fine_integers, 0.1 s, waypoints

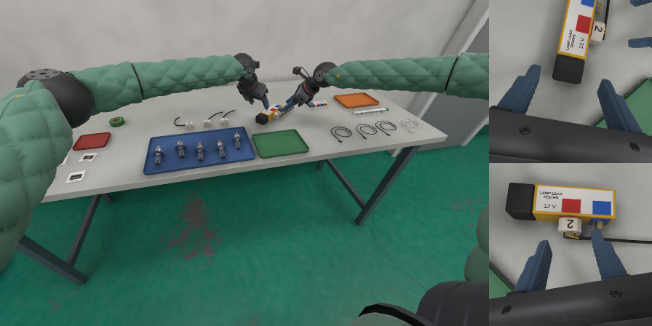R 909 -433 81, 51 39 -77, 75 -63 18, 47. L 911 -300 105, 32 -44 -84, -80 -60 0, 68. Camera 145 -28 501, 71 -19 -68, -26 -97 0
90890,-43305,8106,-25391,-12835,-10178,4664,91065,-30026,10458,24899,-12462,7393,6796

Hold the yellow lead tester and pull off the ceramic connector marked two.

91646,-42728,6069,-26202,-9022,-9528,4663,92010,-31657,7118,24724,-12363,7786,6796
